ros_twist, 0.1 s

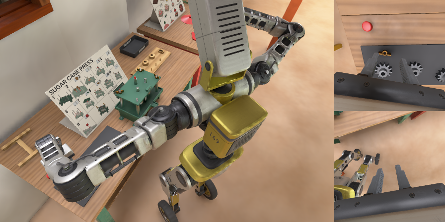R 331 -320 307, 0 0 -100, 43 -90 0, 30. L 266 572 69, 1 0 -100, 23 -97 0, 50. Base. Camera -267 455 975, 49 -38 -79, -56 -83 5

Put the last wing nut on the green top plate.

right_twist: {linear: {x: 0.000, y: 0.000, z: 0.000}, angular: {x: 0.00, y: 0.00, z: 0.00}}
right_gripper: {position: 0.030}
left_twist: {linear: {x: -0.011, y: 0.023, z: -0.056}, angular: {x: -0.01, y: -0.01, z: 0.13}}
left_gripper: {position: 0.050}
cmd_vel: {linear: {x: 0.000, y: 0.000}, angular: {z: 0.00}}
